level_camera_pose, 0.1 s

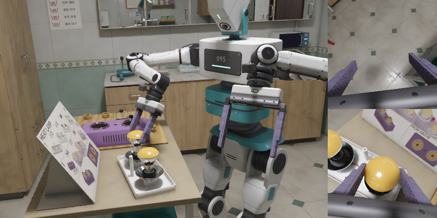R -135 494 1183, -43 83 -37, -65 0 76, 79. L 204 356 754, -27 86 -43, -85 0 53, 128. Base. Camera 625, -1 30 95, 100 4 0
R466624546457583463435500576079 L551589438473586457415500553128 B500500500

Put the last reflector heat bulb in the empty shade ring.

R466624546457583463435500576089
